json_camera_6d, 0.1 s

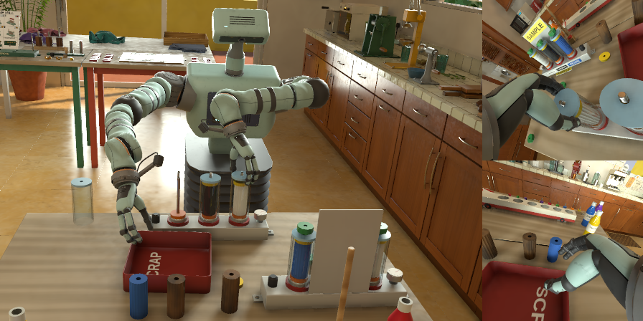R -222 162 1139, 42 88 20, -29 34 -90, 52, tips 13 7 105, 20 71 105, 5 72 105. L 2 46 1367, -8 93 35, -68 -31 66, 48, tips 13 -10 105, 21 -71 106, 5 -71 105. Base. Camera 1518, 7 -93 -37
{"right": {"position": [-0.222, 0.162, 1.139], "rotation": [0.860, -0.322, -0.396, -0.286, 0.337, -0.897], "gripper": 0.052, "thumb": [0.013, 0.007, 0.105], "index": [0.020, 0.071, 0.105], "middle": [0.005, 0.072, 0.105]}, "left": {"position": [0.002, 0.046, 1.367], "rotation": [-0.727, 0.190, -0.660, -0.682, -0.310, 0.662], "gripper": 0.048, "thumb": [0.013, -0.010, 0.105], "index": [0.021, -0.071, 0.106], "middle": [0.005, -0.071, 0.105]}, "base": [0.000, 0.000, 0.000]}

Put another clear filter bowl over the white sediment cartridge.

{"right": {"position": [-0.222, 0.162, 1.139], "rotation": [0.860, -0.322, -0.396, -0.286, 0.337, -0.897], "gripper": 0.052, "thumb": [0.013, 0.007, 0.105], "index": [0.020, 0.071, 0.105], "middle": [0.005, 0.072, 0.105]}, "left": {"position": [0.002, 0.049, 1.368], "rotation": [-0.727, 0.190, -0.660, -0.683, -0.310, 0.662], "gripper": 0.033, "thumb": [0.015, -0.035, 0.099], "index": [0.019, -0.057, 0.104], "middle": [0.005, -0.059, 0.102]}, "base": [0.000, 0.000, 0.000]}
